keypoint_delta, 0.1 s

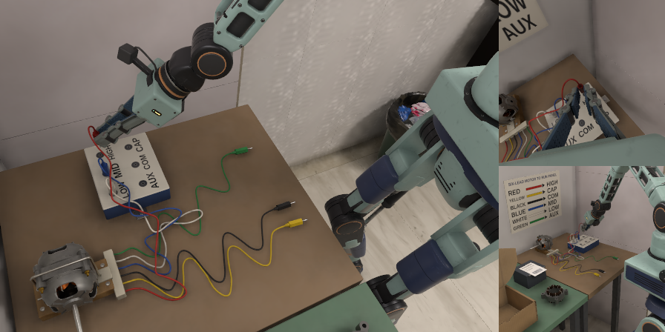R -217 596 515, -70 71 -5, -7 0 100, 12. Base. Camera 705, 8 79 61, 100 -10 0

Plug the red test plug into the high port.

R495518502499498511501498487
